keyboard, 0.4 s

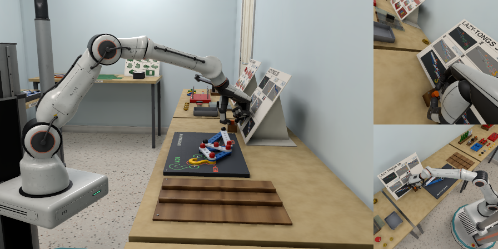R 206 346 1443, 4 100 3, 84 -6 54, 12, tips 24 43 155, 25 91 157, 9 62 105, -14 58 93, -30 56 85. Base. Camera 372, 0 24 97, 100 -1 0

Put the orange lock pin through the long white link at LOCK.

> f2 x6 thumb 0 4 0 index 1 -5 0
